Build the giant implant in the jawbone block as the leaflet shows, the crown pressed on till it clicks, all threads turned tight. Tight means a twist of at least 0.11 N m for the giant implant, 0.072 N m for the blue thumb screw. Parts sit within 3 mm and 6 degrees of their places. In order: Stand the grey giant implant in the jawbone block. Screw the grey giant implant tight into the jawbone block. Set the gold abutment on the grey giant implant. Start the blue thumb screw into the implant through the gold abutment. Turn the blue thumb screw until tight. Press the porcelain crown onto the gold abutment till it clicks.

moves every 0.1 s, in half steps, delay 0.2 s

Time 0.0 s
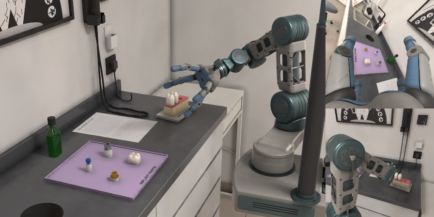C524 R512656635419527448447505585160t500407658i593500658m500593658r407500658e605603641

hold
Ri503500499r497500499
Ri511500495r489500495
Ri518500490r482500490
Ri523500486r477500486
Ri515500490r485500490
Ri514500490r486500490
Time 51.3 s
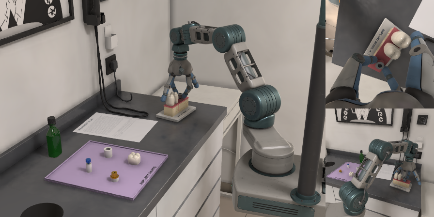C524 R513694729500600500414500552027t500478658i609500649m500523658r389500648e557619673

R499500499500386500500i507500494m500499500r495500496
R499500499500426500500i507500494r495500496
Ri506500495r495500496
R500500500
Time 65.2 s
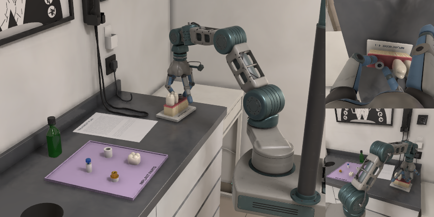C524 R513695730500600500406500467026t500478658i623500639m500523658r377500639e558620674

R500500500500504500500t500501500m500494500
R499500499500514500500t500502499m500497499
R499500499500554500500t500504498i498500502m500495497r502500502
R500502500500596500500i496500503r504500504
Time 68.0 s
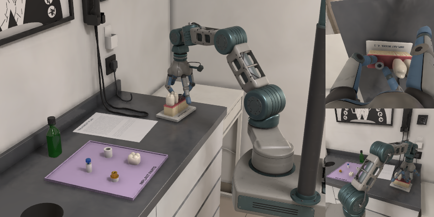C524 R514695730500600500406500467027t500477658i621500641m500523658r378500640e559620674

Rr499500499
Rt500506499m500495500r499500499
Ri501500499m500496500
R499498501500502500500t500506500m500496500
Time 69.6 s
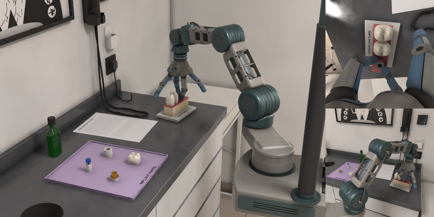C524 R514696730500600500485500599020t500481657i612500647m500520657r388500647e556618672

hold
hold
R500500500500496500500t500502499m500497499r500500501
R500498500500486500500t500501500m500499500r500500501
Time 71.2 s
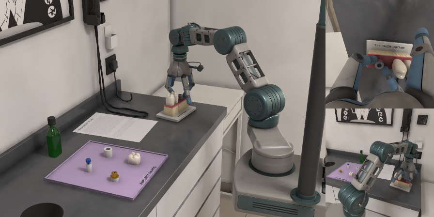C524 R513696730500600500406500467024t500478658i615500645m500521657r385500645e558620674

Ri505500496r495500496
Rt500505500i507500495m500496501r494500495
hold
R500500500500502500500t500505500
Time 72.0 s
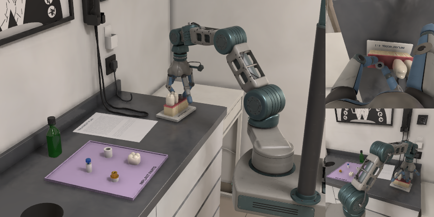C524 R514696730500600500403500477020t500480658i623500639m500520658r377500639e558620674

R500500500500620500500r503500503
R500500500500622500500i497500503r503500502e496498499
R500500500500622500500i496500503r505500504
R500500500500622500500i495500504r503500503
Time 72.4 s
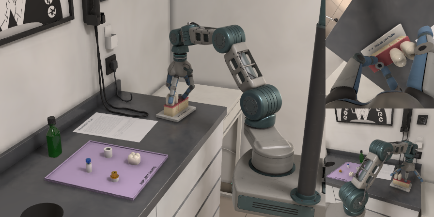C524 R513696730500600500417500556020t500480657i619500642m500519657r381500642e557619673

R500500500500622500500r504500503
R500500500500596500500
R500500500500548500500r500500499
R500498500500514500500r501500500
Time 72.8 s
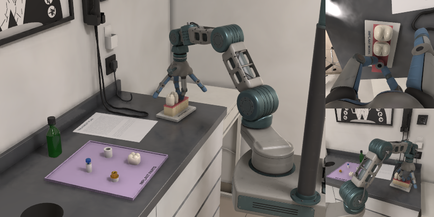C524 R513696730500600500485500599020t500481657i614500646m500519657r386500646e555618672

hold
hold
R500500500501494501500t500502500m500497499
R500500500500484500500t500501500m500499500
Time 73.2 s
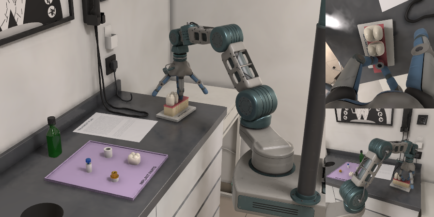C524 R513696730500600500491500600020t500480657i614500646m500519657r386500646e555618672

R500500500500446500500t500499500m500501500r499500500
R500500500500404500500t500498500m500502500e512506505
R500500500500384500500
R503500500500380500500
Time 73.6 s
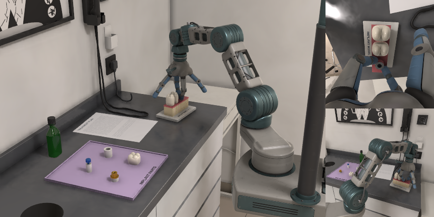C524 R513696730500600500455500589023t500479658i614500646m500521658r386500646e556618673

R499500499500378500500i501500499r499500499
R500500497500378500500i504500497r497500497
R501500499500380500500
R500500500500388500500i503500498r497500498e507510507
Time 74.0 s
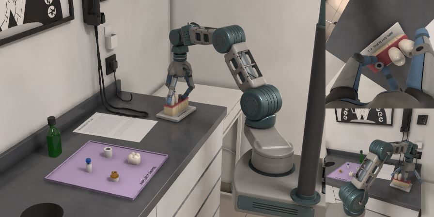C524 R513696729500600500402500522025t500478658i615500645m500522658r385500645e558619673

R500500500500428500500i503500497r496500497
R500500500500472500500i504500497r496500496
Ri504500497r496500496
hold
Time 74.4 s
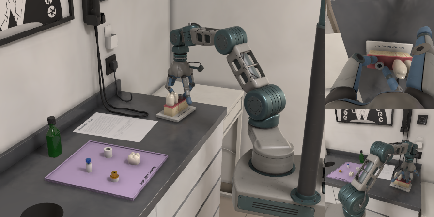C524 R514696730500600500405500468025t500478658i620500642m500522658r380500642e559620674

Ri501500499
Rt500501500i502500498m500495500r498500499
R500500500501502499500r498500499
R501500501501504499500m500495500
R501500501500506500500t500503499m500497498
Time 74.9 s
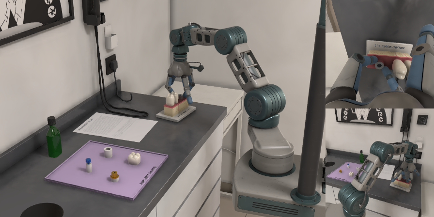C524 R513696729500600500405500469023t500478658i623500639m500520658r376500638e558620674

R501500501500532500500t500504498i498500502m500496497r503500502
R501500501500574500500i496500503r504500504
R500500500500606500500t500502499i496500504r505500504
R500500500500618500500i496500504r507500505
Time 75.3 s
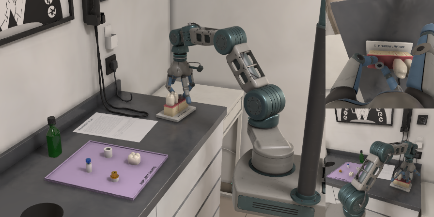C524 R513696730500600500401500485020t500480657i623500639m500519658r377500639e558620674

R500500500500620500500i494500505r505500504
R500500500500620500500i497500502r505500504e499498499
R500500500500620500500
R503500500500620500500i499500501
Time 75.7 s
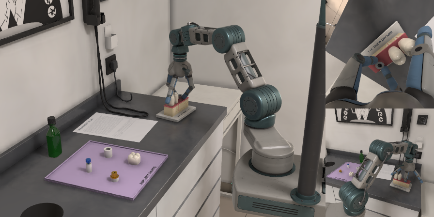C524 R513696730500600500424500565020t500480657i618500644m500519657r384500644e556619673

R501500499500594500500i497500502
R500500500500548500500
hold
hold
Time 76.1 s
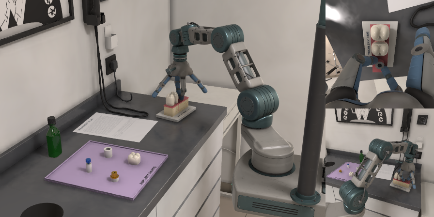C524 R514696730500600500487500599020t500480657i615500646m500519657r386500646e555618673

hold
R500500500501496501500t500501500m500498500
R500500500500484500500t500499500m500499500
R500498500500446500500t500498500m500502500
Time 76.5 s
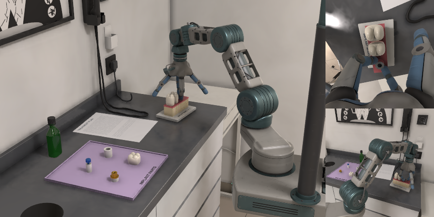C524 R514696730500600500489500599020t500480657i614500646m500519657r386500647e555618672

R500500500500406500500
R501500499500384500500
R499500499500380500500
R499500499500380500500t500501500e510510507
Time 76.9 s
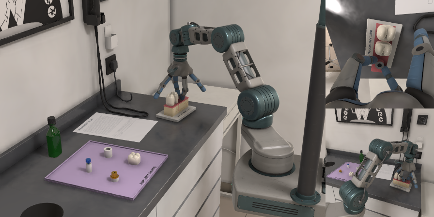C524 R514696730500600500445500583024t500478657i614500646m500521657r386500647e556618673

R501500499500380500500
R503500500500380500500
R499500499500388500500
R499500499500430500500
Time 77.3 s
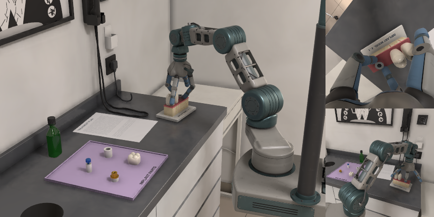C524 R514696730500600500401500511024t500479657i614500646m500522657r386500647e558620674

R500500500500474500500t500499500i503500498r496500497
hold
Ri506500496r494500495
Ri506500495m500501500r494500495
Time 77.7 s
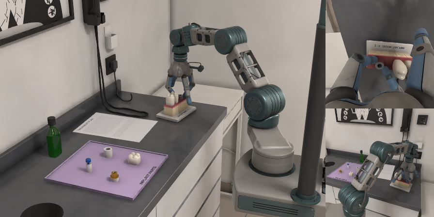C524 R514696730500600500405500468024t500478657i615500645m500522657r385500645e558620674

Rt500505500i507500494m500495500r493500494
hold
R500500500501502499500t500505500
R500500500501506499500t500502499i500500499m500497499r501500500
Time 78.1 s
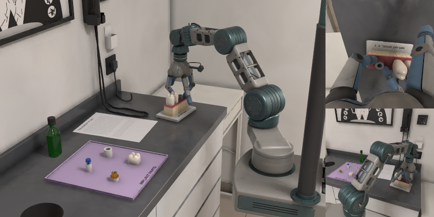C524 R514696730500600500405500469021t500480658i622500640m500520657r377500639e558620674

R497500500500532500500i498500502m500496497r503500503
R499500501500576500500t500502498i495500504r506500505
R500500500500606500500i494500505r506500505
R500500500500618500500i494500505m500497499r505500504e499496499
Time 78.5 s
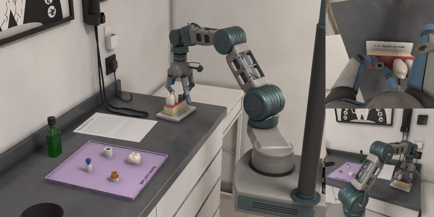C524 R513696730500600500401500486020t500480658i623500639m500519657r378500640e558620674

R500500500500620500500i495500504r505500504
R500500500500620500500
R500500500501620501500
R500500500501620501500i498500502
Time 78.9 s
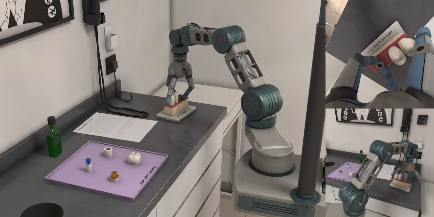C524 R514696730500600500424500565020t500480657i617500644m500519657r384500645e556619673

R500500500500594500500
R500500500500548500500
Ri502500498
Ri504500497r501500500
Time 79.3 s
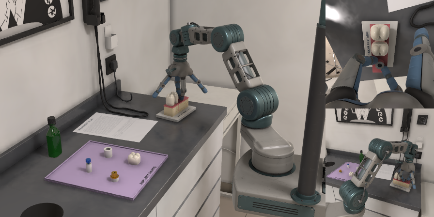C524 R514696730500600500488500599020t500480657i615500646m500519657r386500646e555618672

hold
Rt500502499i499500500m500498499
R500498500500496500500t500501500i498500502m500499500r499500500
R500498500500484500500t500499500m500501500
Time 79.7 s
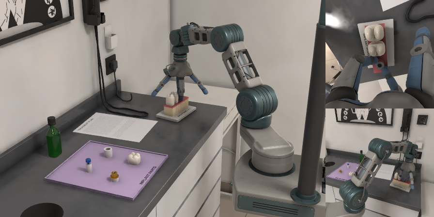C524 R514696730500600500489500599020t500480657i618500643m500519657r387500646e555617672

R499500499500446500500t500498500m500502500e509508505
R499500499500406500500
R500500500500384500500
R499500499499380499500
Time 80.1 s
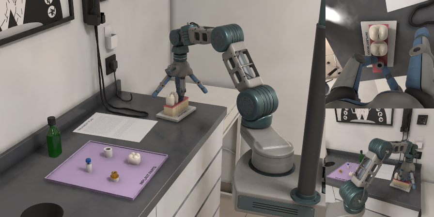C524 R513696730500600501463500593023t500479657i616500645m500521658r385500646e557619673

R500500500499380499500i501500499r499500499
R501500501500380500500i502500499m500501500r497500497
R501500501500380500500
R499500499500388500500
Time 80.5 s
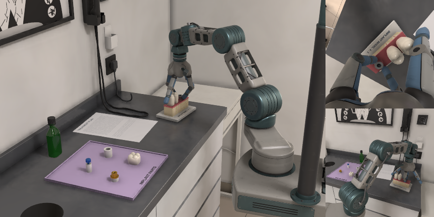C524 R513696730500600500405500532024t500478657i617500644m500521657r385500646e558620674

R499500499500428500500i502500498r498500498
Ri504500497r496500497
Rr496500497
R499500499i504500497r496500497
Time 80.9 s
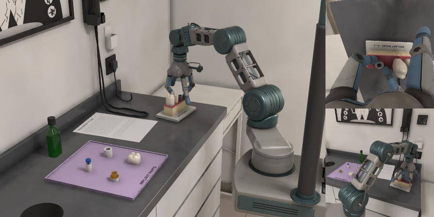C524 R513696730500600500405500469025t500478657i619500643m500522657r382500643e558620674

Ri503500497r497500497
hold
Rt500505500i502500498m500495500r498500498
hold
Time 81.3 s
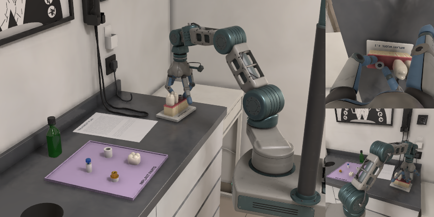C524 R513696730500600500405500469025t500478657i623500639m500522657r378500639e558620674

R500500500500502500500t500503500m500495500
R500500500500504500500t500502499m500497499
R499502499500514500500t500503498i498500502m500496497r503500503
R500502500500552500500i496500503r505500504e501502501
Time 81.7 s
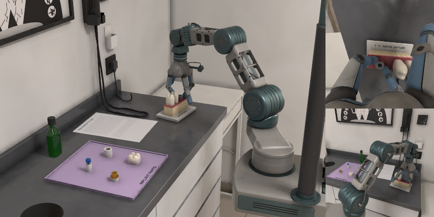C524 R513696730500600500405500470021t500480658i624500638m500520658r376500638e558620674

R500500500500594500500i496500504r506500505
R500500500500616500500i496500504m500497499r506500505
R500500500500620500500i494500505
R500500500500620500500i497500502m500496499r504500503
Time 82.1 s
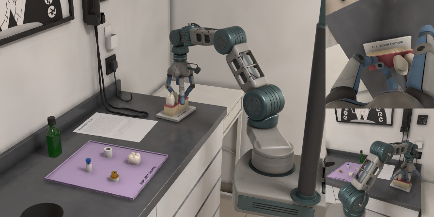C524 R514696730500600500401500516020t500481657i621500641m500520657r381500642e557620674

R500500500500620500500e497496497
R500500500500620500500i498500501r503500502
R500500500500610500500i497500502
R500500500500570500500
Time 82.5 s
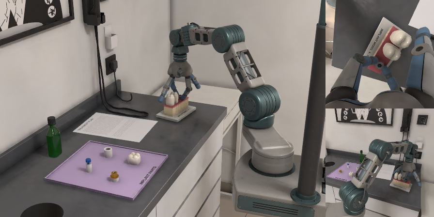C524 R514696730500600500449500586020t500481657i617500644m500520658r385500645e556618673

R499500499500528500500
hold
R500500500
hold
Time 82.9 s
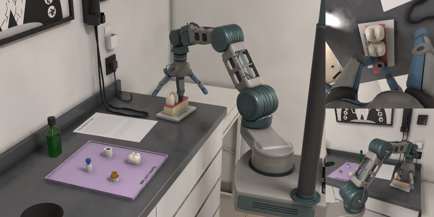C524 R514696730500600500489500599021t500481657i614500646m500520658r386500646e555618672

R500500500500498500500t500501500m500498499
R500500500500494500500t500500499m500501500
R500500500500466500500t500498500m500502500
R500500500500424500500t500498500m500502500
R500500500500392500500
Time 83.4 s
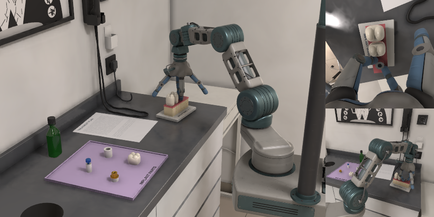C524 R514696730500600500485500599022t500480657i614500646m500521658r386500646e556618672

R500498500500382500500
R500498500500380500500i504500497r496500497e510510507
R499500499500380500500i507500495r493500495
R501500499500380500500i506500495r493500495
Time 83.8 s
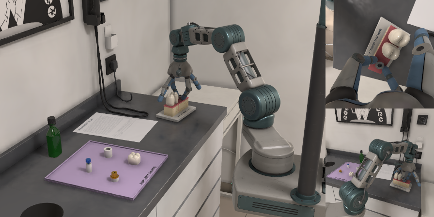C524 R513696730500600500421500561025t500478657i615500645m500522658r386500646e557619673

R499500499500380500500r495500496
R500500500500406500500i503500498r497500497
R501500501500454500500i502500498r497500498
R500500500500488500500
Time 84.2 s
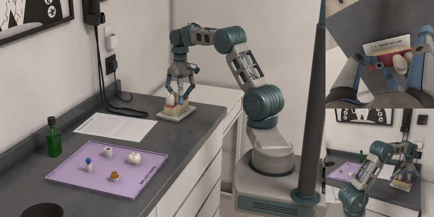C524 R513696729500600500402500480025t500478657i622500640m500522658r379500641e558620674

hold
Ri501500499r499500499
Rt500505500i501500499m500494500
hold
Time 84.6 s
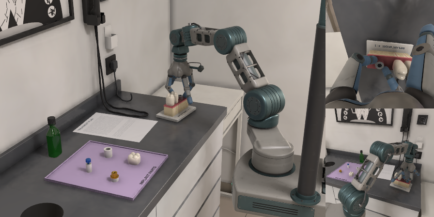C524 R514696730500600500405500468025t500478657i623500639m500522658r376500638e558620674

Rt500501500m500494500
Rt500505497m500491495
Rt500515492i497500503m500477487r503500503
Rt500523486i494500505m500467477r506500506
Rt500524485i493500506m500465475r507500506
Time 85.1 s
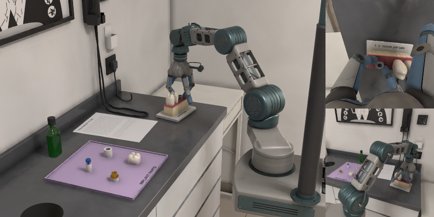C524 R513696730500600500405500469021t500480658i624500638m500519658r376500638e558620674

Rt500524486i493500505m500465475r508500506
Rt500522488i493500505m500468478r507500506
Rt500516492i493500505m500475485r507500505
Rt500511495i493500505m500483491r507500505
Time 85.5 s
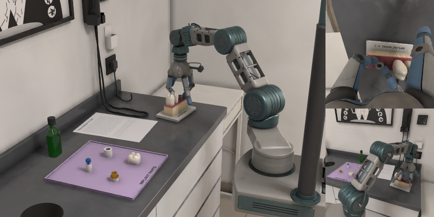C524 R514696729500600500405500469018t500481657i616500645m500518658r384500645e558620674

Ri493500505r507500504
Ri493500504r506500504
Ri493500504r505500503
Ri494500503r505500503
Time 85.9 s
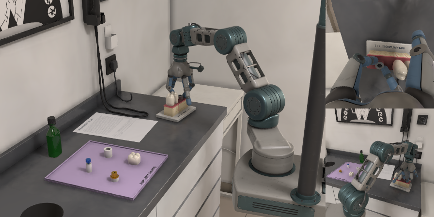C524 R514696730500600500405500469019t500481657i608500651m500519658r393500651e558620674

Ri494500503r502500501
hold
Ri496500502r501500501
hold
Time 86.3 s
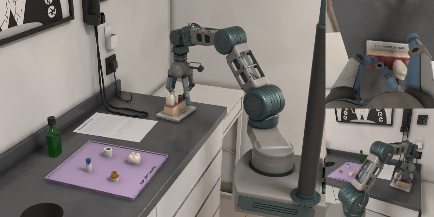C524 R514696730500600500405500469019t500481657i600500655m500519658r397500653e558620674

hold
Rm500482490r497500498
Rr495500497
hold
Rr498500499
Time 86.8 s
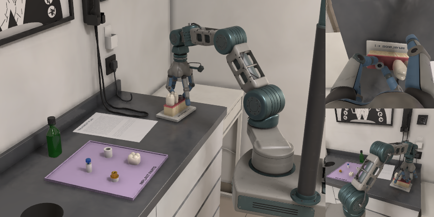C524 R514696730500600500405500469019t500481657i598500656m500519658r395500653e558620674

Rr498500499
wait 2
Rt500511496i512500493r495500496
Ri514500492
Ri514500492r495500496
Ri513500491r495500496
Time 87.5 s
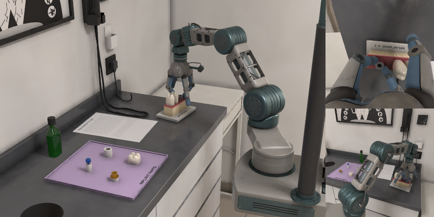C524 R514696730500600500405500469019t500481658i606500651m500519658r389500649e558620674

Ri510500492r495500496
Rt500511495i508500493r495500496
Ri508500493r495500496
Ri507500493r495500496
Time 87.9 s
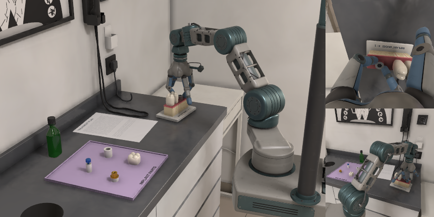C524 R514696730500600500405500469019t500481658i619500642m500519658r383500645e558620674

hold
hold
R497500500500514500500
R497500500500530500500
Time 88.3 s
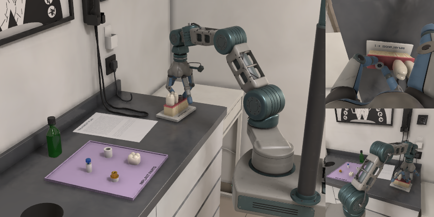C524 R514696729500600500405500469019t500481658i623500638m500519658r379500641e558620674

R500500500500538500500
R500500500500538500500
R500500500500538500500
R500500500500538500500e501502501
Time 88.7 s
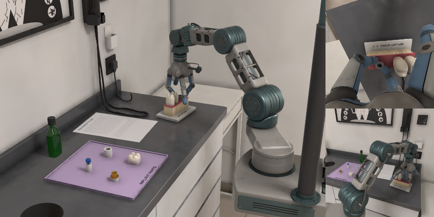C524 R513696730500600500400500492018t500481658i622500639m500518657r379500641e558620674

R500500500500538500500
R500500500500536500500
R500500500500536500500
R500500500500536500500
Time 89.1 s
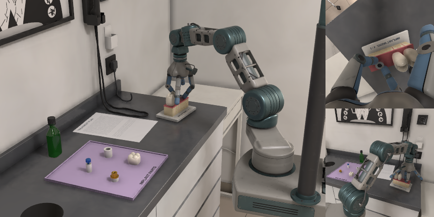C524 R513696730500600500402500520018t500481658i622500639m500518657r379500641e557620674

R500498500500528500500
R500498500500518500500
R500500500500514500500
R500500500500498500500
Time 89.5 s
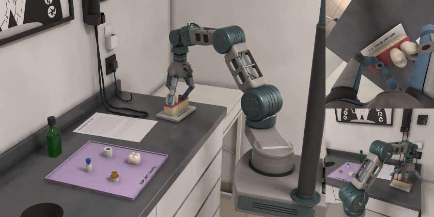C524 R513696730501600500408500539018t500481658i622500639m500518657r379500641e557620673

hold
hold
hold
hold
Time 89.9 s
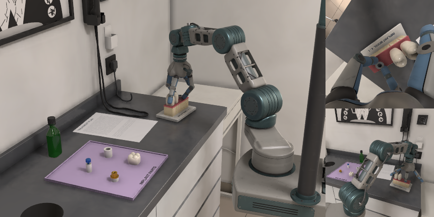C524 R513696730501600500407500537018t500481658i622500639m500518657r379500641e557620673

R500500500500516500500
R500500500500532500500
R500500500500540500500
R500500500500540500500
R500500500500538500500
